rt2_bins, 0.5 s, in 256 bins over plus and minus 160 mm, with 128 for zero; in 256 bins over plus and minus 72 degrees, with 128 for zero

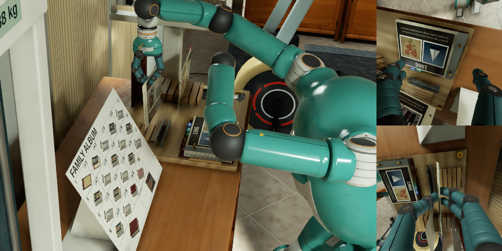R 564 -276 223, -4 2 -100, 94 -33 -4, 0, tips 0 -8 144, 12 7 146, -12 7 146. L 377 -165 130, 2 -24 -97, 14 96 -24, 126, tips 0 76 144, 12 -74 146, -12 -75 145. Base. Camera 691 1389 1104, -13 -84 -53, -99 12 5

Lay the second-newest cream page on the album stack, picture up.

0 98 127 125 141 146 102 255 128 128 128 128 128 128 128 128 128 123 111 144 110 128 142 0 128 134 124 128 124 125 128 123 125 128 128 128
